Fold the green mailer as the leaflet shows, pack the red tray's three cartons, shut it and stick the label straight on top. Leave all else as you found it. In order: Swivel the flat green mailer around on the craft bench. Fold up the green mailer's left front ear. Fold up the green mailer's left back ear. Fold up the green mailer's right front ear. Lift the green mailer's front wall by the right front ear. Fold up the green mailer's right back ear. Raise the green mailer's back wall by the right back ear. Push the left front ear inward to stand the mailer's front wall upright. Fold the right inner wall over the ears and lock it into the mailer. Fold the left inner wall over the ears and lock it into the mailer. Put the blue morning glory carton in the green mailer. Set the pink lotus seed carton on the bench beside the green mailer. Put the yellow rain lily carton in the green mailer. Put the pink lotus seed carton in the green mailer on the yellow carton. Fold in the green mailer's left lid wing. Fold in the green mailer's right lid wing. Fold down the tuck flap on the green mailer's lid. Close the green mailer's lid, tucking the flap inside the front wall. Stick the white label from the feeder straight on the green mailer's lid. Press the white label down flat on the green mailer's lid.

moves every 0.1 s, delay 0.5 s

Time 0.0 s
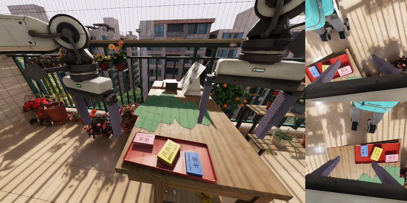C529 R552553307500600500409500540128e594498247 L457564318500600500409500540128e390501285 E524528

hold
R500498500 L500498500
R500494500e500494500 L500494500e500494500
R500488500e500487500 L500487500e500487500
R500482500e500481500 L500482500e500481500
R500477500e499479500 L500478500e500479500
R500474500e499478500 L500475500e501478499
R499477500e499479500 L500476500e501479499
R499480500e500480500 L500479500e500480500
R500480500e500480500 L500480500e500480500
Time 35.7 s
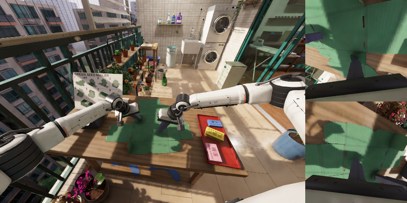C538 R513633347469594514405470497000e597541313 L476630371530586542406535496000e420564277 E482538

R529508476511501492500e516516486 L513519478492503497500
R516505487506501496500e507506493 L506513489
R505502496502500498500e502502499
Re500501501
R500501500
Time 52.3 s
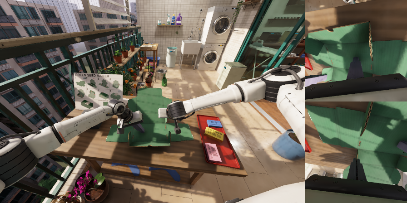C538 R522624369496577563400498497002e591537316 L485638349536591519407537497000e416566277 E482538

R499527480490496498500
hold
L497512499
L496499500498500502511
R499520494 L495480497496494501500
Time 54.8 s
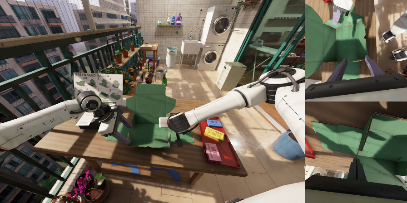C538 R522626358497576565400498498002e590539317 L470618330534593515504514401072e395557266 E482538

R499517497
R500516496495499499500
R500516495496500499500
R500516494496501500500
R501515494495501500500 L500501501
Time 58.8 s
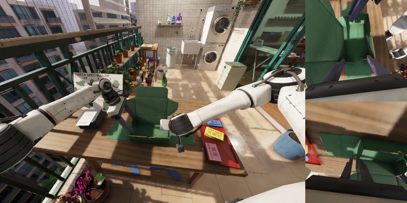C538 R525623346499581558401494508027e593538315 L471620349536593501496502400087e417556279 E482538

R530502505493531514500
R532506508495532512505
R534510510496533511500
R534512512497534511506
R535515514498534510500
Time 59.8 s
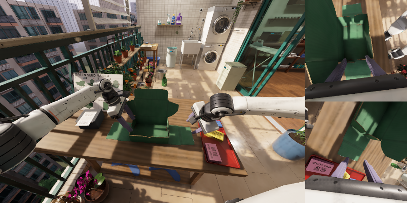C538 R555619344497592539480461590059e624541288 L471621348536593499497500400076e418556280 E482538

hold
hold
R499501497499502500500 L498521497
R498502493500504500500
R497508495500503500500
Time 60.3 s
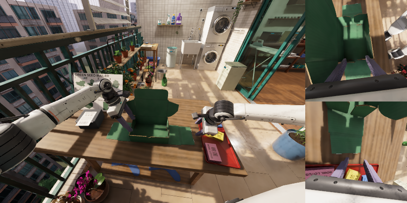C538 R567631349501593538518463591059e626544285 L471621348536593499497500400076e418556280 E482538

R495514500
R492511502
R490504502e494497511
R490502502
R493502503
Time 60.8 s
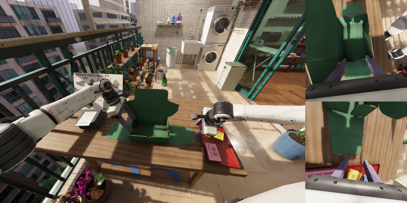C538 R567631347502593538520462590059e626544285 L471621348536593499497500400076e419556280 E482538

R495501503
hold
R495497502
R495493502
R495490502
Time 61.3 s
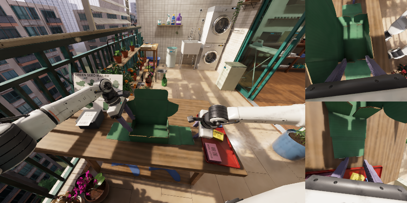C538 R564635347503593537521463590059e623544290 L471621348536593499497500400076e419556280 E482538

R494488502
R492485503
R490482503
R486480503
R481481503
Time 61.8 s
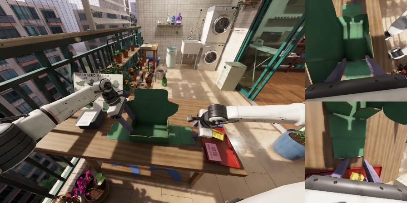C538 R564633347504593537520463591059e623544290 L470621348536593499497500400076e418556280 E482538

R476485504
R474491504500500503500
R475503504501500514500
R478515504502500525500
R487526503502501529500
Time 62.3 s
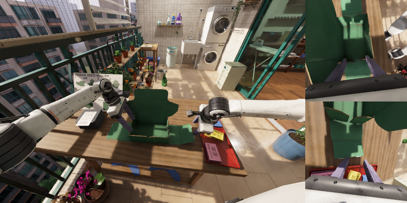C538 R561625347504593537521463591059e623542290 L470621348536593499497500400076e418556280 E482538

R495536502502501527503 L499521498499501502500
R504543501501501517503
R500528505503500509500 L498521498
R498514502501500496500
R497509502499501486500
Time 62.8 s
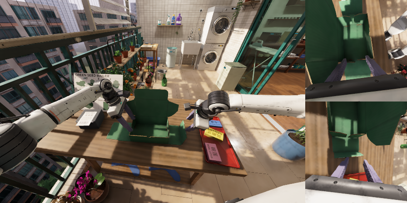C538 R549619349486591539526466590058e624542289 L471621349536593499497500400077e419556281 E482538

R495505503498501480500e480497536
R494502504498500478500
R493496504499500482500
R492490504500501488500
R490483504500501492500
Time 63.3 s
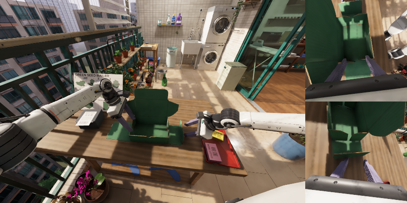C538 R548633348463584540535472590061e628545281 L471621349536593499496500400076e419556280 E482538

R488480503500501493500
R485478503500500494500
R482478503500500495500 L498521498499500502497
R479479504500501497500
R477481504 L498522498499500502494
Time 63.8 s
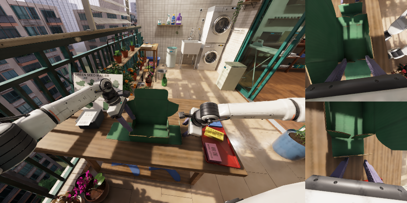C538 R546631348492592538524465590061e617543297 L471620348536593498496500400076e419556280 E482538

R474483504
R473485505e479489514 L497521497
R474486504
R476488504
R475494504
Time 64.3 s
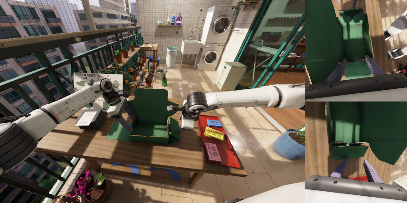C538 R540620349503593537520463591061e608539306 L471621348536593498496500400076e419556280 E482538

R474500504500500499500
R474507504500500495500
R477514504499500492500
R486518503499500493500
R496518502500500496500
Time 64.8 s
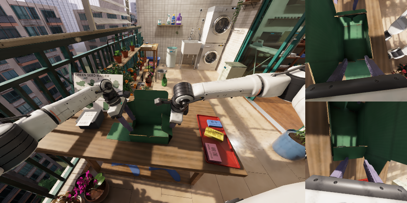C538 R526612350503593537521463590061e597535313 L471621348536593498496500400069e419556280 E482538

R503516501
R505513501
R504509501
hold
hold
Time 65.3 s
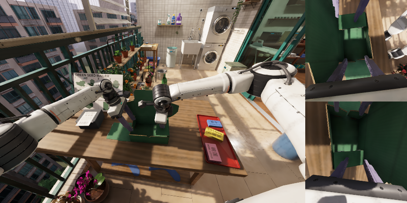C538 R515616351512592537518462591061e580536320 L471621348536593498496500400069e419556280 E482538

hold
hold
R507504497505507507509 L499521498
R513504492510512512500 L501521498
R513505493507510510500
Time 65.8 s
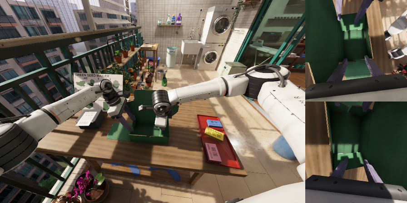C538 R516620351513592537517461591061e579538321 L471621348536593498496500400069e419556280 E482538

R511507496501506504500
R507511501498504501500e502500499
R505516500497502499500e498502501
R506518499497498497500
R507520498497495496500
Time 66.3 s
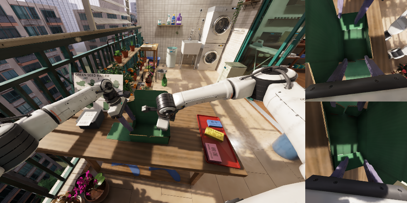C538 R518620349507590544529456585061e585539319 L471621349536593498496500400069e420556280 E482538

R508522497497493495500
R509522497496493495500
R510515499494497497500
R511507500493501499500
R512503501494502500500
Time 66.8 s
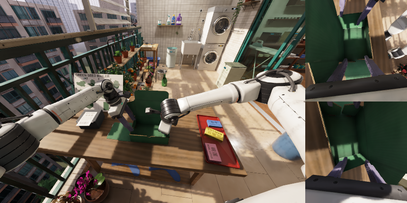C538 R519623348505590544535457583071e587540319 L471622349536593498496500400069e420556281 E482538

R513501501
R512501501
R510502500497500498500
R509507500
R508512499
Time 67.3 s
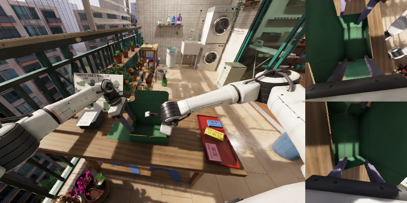C538 R519623348505589546527455585070e587540318 L472621349536593498496500400069e420556281 E482538

R508517498498500497500
R508521497498499496500
R508523496
R508523496495499497500
hold
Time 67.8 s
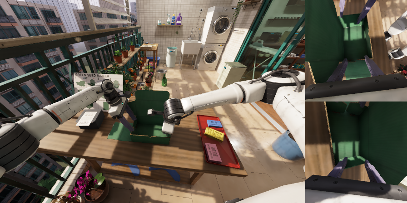C538 R521623348504590544528457586070e590540317 L472621348536593498496500400070e420556280 E482538

hold
R508512499493502500500 L500521499
R509504502493503500500 L503521500
R510500503
R511498502
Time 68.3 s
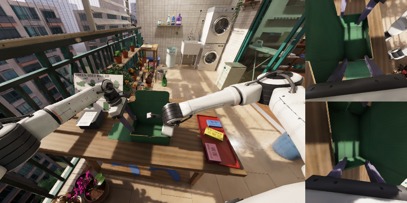C538 R521625348505588548525453584071e588541318 L472622349536593498496500400069e420556281 E482538

R508499502
R507501501498500499500
R506506500
R506511500
R505514499498499498500e497500501
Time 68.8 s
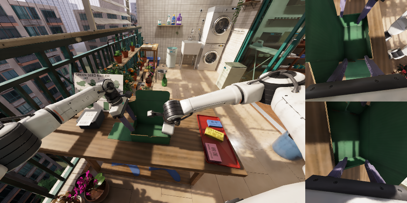C538 R522624348506589544527456586070e590540317 L473621349536593498496500400069e421556281 E482538

R505518498498498497500e497504502 L498520499499500502500
R505519497497498497500e498505500
R505519497
R506519497495498498500
hold
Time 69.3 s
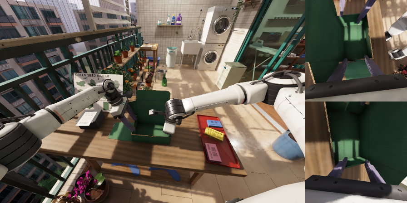C538 R523624348505590544528457586070e591541317 L473622349536593499496500400069e421556281 E482538

hold
hold
R503509500495498498500
R501498502497498498500 L498518499
R498482503500495497500 L498509498
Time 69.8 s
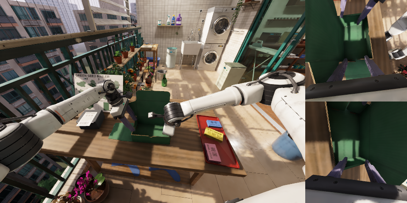C538 R522625349506588546526454585071e590541318 L473622349536593499496500400069e422557281 E482538

R496470503502492497500 L495498499500500503500
R500479498493490504500 L482490502503499504500
R504494493482490512504 L465486505507497506496
R506500492477490517500 L454494508510495509500
R504502492477490518505 L449504510512494511493
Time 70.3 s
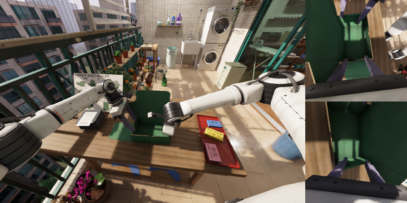C538 R522624348506588546524453585070e589540317 L473622349536593498496500400069e421556280 E482538

R504508492480491517500 L447510511513494511500
R503515493483493515500 L448510511514494510496
R502518496490496510500 L450513510514494510500
R501518498 L453517510513495509500
R501516498 L468525508508497506500
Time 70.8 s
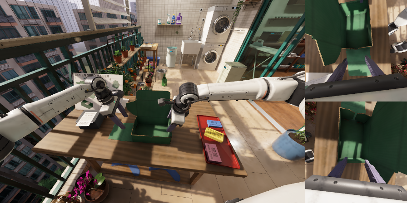C538 R523616346484596524514478597070e603537309 L457618350524596511501511401070e410553276 E482538

L484530506503498503500
L495521505
hold
hold
hold
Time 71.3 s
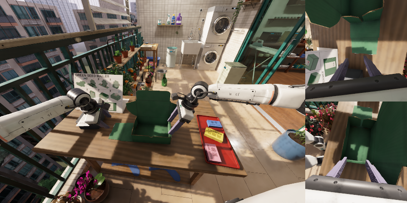C538 R524621345464593503508500600075e611543304 L431625356505593536507536407060e395554266 E482538

hold
hold
L500502502
L500503503
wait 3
R503516498 L504509500
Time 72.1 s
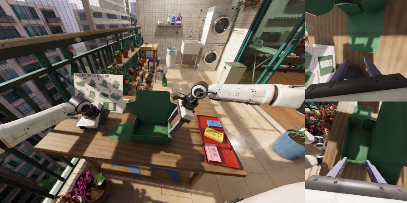C538 R524621344464593503508500600075e611543304 L428632357503593537507537407060e395557265 E482538

R504516497 L507515500
R504517497 L510512500
L510504501
L510503501
L508502501
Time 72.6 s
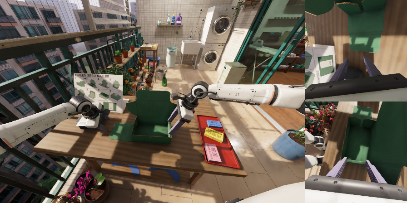C538 R524621344464593503508500600075e611543304 L428632358503593537507537407060e395558266 E482538

hold
L505501501
L505498501
L505494501
L506490501
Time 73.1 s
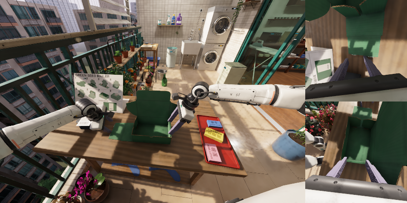C538 R524621344463593503508500600075e611543303 L432636357502593537507537407060e397559267 E482538

L507487501
L508485501
L510483501
L515481501
L520481500
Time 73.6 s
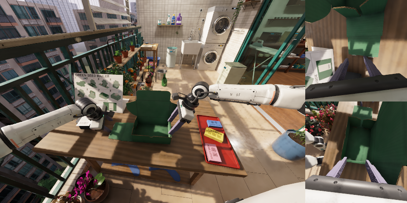C538 R524621344463593503508500600075e611543303 L432634357502593537507537407060e397559267 E482538

L525486500
L527492499500500496500
L527503499499501486500
L523514500498501475500
L515526500497500470500
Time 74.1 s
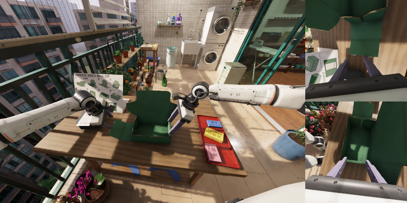C538 R524621344463593503508500600075e611543303 L436625357501593537507537407060e397555268 E482538

L508536501497499472500
L501543501498499482500
L499542503500498492500
L503515504503499503500
L504510501502500514500
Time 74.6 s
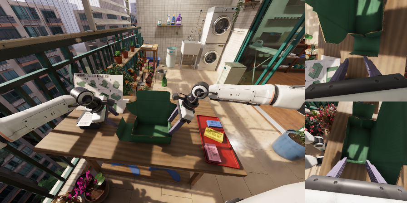C538 R524621345463593503508500600075e611543304 L447620357525590536514533407060e396556268 E482538

L506506501502500520500
L508503501502500522500
L509496501502499518500
L510490501501499512500
L511484501500500508500
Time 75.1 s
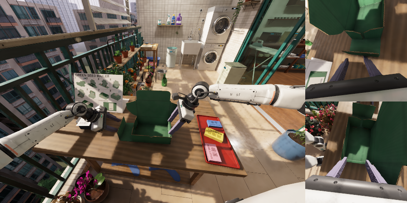C538 R524621345463593503508500600075e611543303 L448634356541585534520528406060e396568263 E482538

L514481501500500506500
L517479500501500505500
L519479500501500505500
L522480499
L525482499
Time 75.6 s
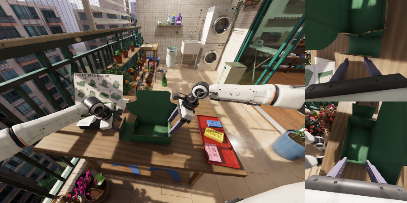C538 R524621344463593503508500600075e611543303 L450631356511592537510536407060e400560269 E482538

L527484499
L528486499
L528488499
L525489499
L525493500
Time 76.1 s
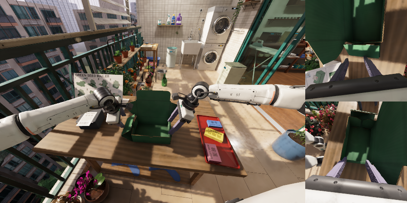C538 R524621344463593503508500600075e611543303 L457620355502593538506538408060e405553274 E482538

L526500500500500501500
L526508500500500505500
L523514500500500508500
L514517500500500507500
L504518501500500504500
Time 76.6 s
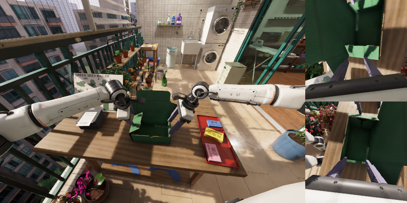C538 R524621344463593503508500600075e611543303 L471612354503593538507538408060e413549278 E482538

L497517502
L495514502
L495509501
L497505501
hold
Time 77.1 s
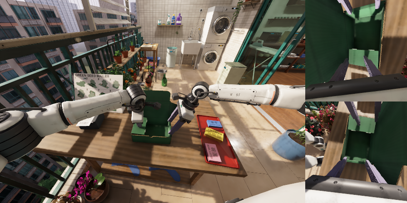C538 R524621344463593503508500600075e611543303 L481617353494592538503538408060e425549283 E482538

hold
hold
R505517497 L492504497505492493510
L486504494509486487500
L486505495506489489500
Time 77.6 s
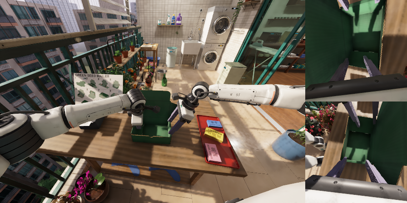C538 R524621344463593503508500600075e611543303 L480621354494592538503538408060e425551283 E482538

L488508497500494495500
L492511501497496499500
L494515501497498501500
L494517500498502503500
L493520499498505504500
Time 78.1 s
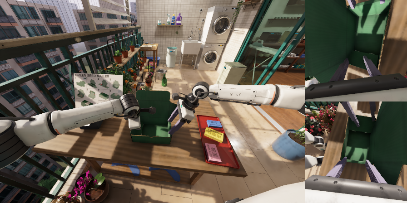C538 R524621344463593503508500600075e611543303 L478621352500589545518545412068e418553280 E482538

L492522499497506504500
L492522499496506504500
L491515500
L490508502494500501500
L489503503494498500500
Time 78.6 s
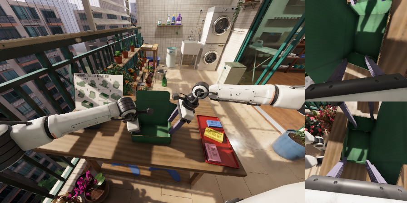C538 R524621345463593503508500600075e611543304 L477624351501589545521544413071e415555279 E482538

L487501503
L487502503
L487503503498500502500
L487507502
L488512501
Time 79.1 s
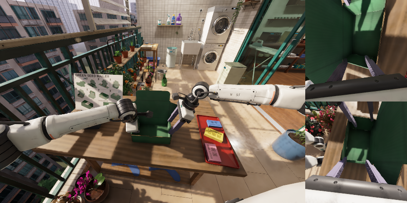C538 R524621345463593503508500600075e611543303 L476624351501589545514545412070e414555278 E482538

L488517500499500504500
L488522499
L488523499497500504500
L488524499496500504500
hold
